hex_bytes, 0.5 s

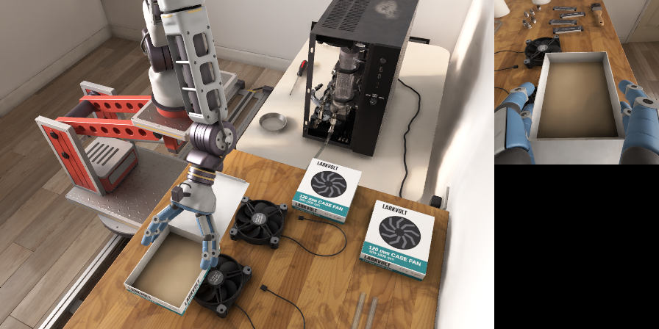R -180 703 426, -32 65 -69, -91 0 42, 125, tips 18 -71 146, 18 70 147, -18 73 146, -18 -73 146. Base. Camera 794, -4 72 69, 100 5 0

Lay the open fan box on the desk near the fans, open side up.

887C1FA508008008000158008008008008008008007E8803800824801800800800
